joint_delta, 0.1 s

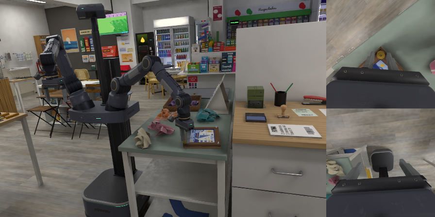R joints -47 35 -18 83 -7 74 34, 445 5 306, 0 0 -100, 0 -100 0, 110. L joints 63 46 0 63 -11 54 -97, 309 699 47, 0 0 -100, -64 -77 0, 35. Torso joints 558. Base. Camera 1419 985 576, -90 -33 -28, -32 95 -8

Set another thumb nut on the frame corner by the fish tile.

L501484499511502505506500 B500500500
